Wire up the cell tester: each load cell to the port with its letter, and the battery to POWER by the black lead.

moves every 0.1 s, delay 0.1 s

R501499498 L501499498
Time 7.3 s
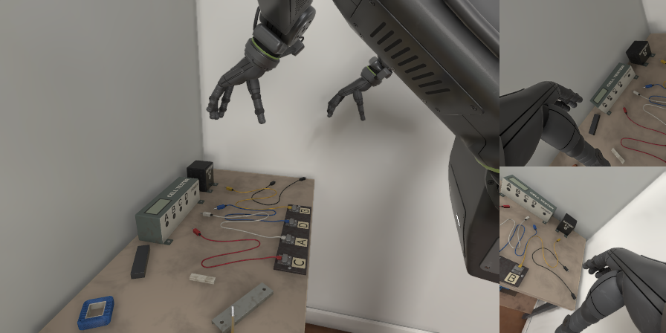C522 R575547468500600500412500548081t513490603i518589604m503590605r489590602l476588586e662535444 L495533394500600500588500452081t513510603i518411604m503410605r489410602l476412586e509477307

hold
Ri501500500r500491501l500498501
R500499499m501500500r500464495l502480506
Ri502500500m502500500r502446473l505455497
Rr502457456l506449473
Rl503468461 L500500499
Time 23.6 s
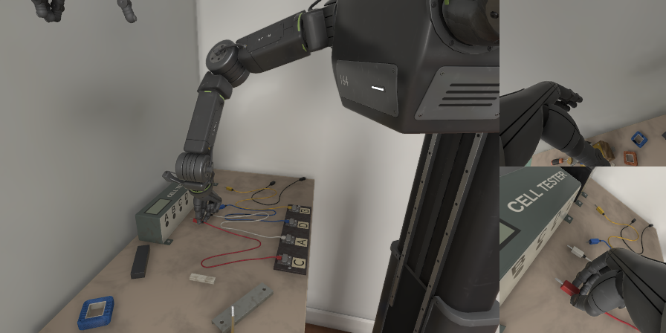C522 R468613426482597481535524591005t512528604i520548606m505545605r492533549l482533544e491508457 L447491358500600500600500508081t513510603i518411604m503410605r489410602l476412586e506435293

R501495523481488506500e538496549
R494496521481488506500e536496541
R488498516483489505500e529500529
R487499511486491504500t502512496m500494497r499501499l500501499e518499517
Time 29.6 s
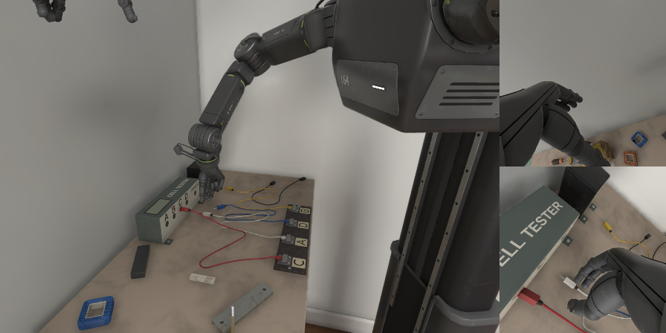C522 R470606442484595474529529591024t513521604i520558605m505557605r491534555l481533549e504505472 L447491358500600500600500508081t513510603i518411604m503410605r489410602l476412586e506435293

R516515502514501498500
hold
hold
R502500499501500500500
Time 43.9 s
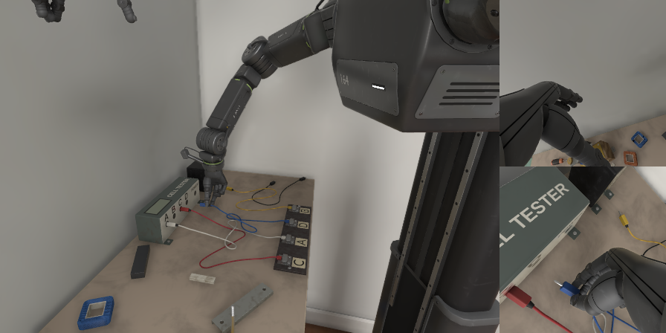C522 R468611444483585450522553582005t512528604i520546606m505545605r491535547l482535542e510506477 L447491358500600500600500508081t513510603i518411604m503410605r489410602l476412586e506435293

hold
R500499500499501500500
hold
hold
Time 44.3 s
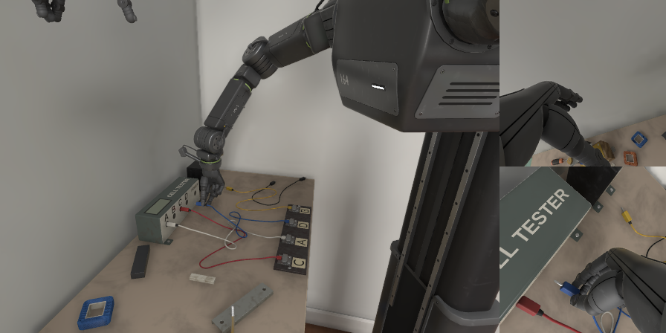C522 R467611445481584449525555580005t512528604i520546606m505545605r491535547l482535542e511506478 L447491358500600500600500508081t513510603i518411604m503410605r489410602l476412586e506435293

R501499499
R500499499
R496499500500502500500
R492499500500504499500
R490499501500504499500
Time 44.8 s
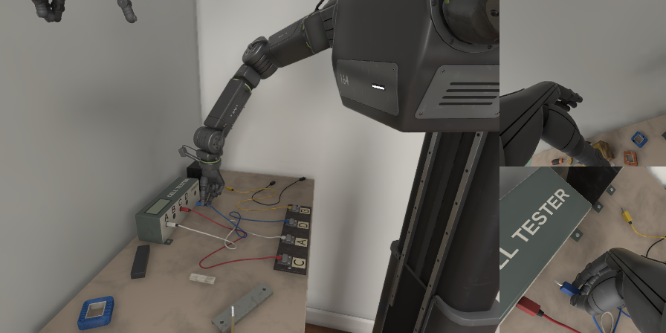C522 R466611445481584449525555580005t512528604i520546606m505545605r491535547l482535542e510507477 L447491358500600500600500508081t513510603i518411604m503410605r489410602l476412586e506435293

R490499501
R491499501
R493499501
R493499501
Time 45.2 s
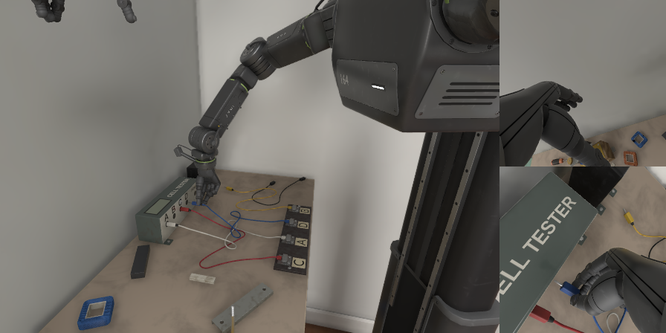C522 R462611446480584449528555579005t512528604i520546606m505545605r491535547l482535542e509507476 L447491358500600500600500508081t513510603i518411604m503410605r489410602l476412586e506435293

R494499501
R496499500
hold
hold
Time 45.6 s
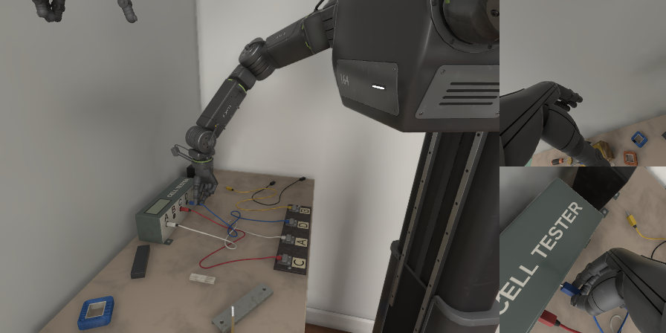C522 R461611446480584449528555579005t511528604i520546606m505545605r491535547l482535542e508507475 L447491358500600500600500508081t513510603i518411604m503410605r489410602l476412586e506435293

hold
R498499499t504520492i498488495m500491495r500501501l500499501
R496498499t505529487i497484493m500487493
R494498499t505529486m499487492r500501500
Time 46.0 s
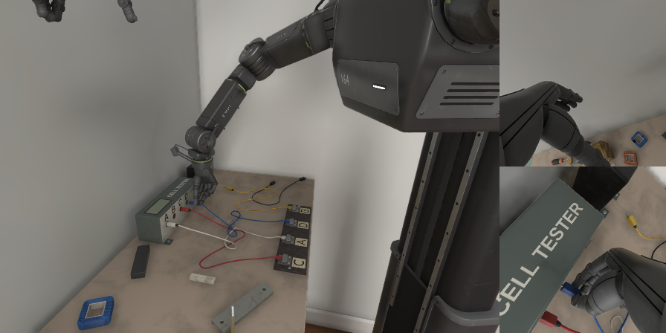C522 R460611446480584449528555579005t511529604i520546606m505545605r491536547l481535543e508508475 L447491358500600500600500508081t513510603i518411604m503410605r489410602l476412586e506435293

R492498499
R491498499i497483492l501501499
R491497499t506529486m498487493
R489497499
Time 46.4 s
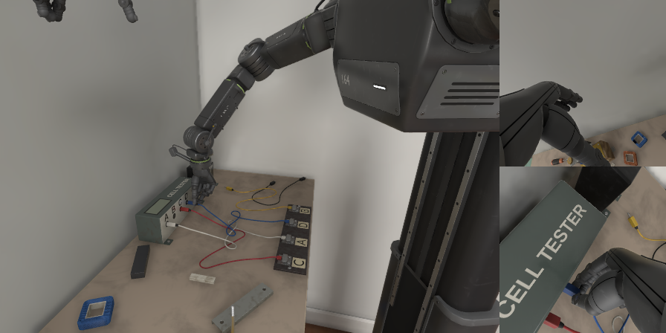C522 R459611446481584449529554579003t511530604i522546606m507545605r491536547l482535543e507508474 L447491358500600500600500508081t513510603i518411604m503410605r489410602l476412586e506435293

R487497498
R487497498
R485497498
R483497498
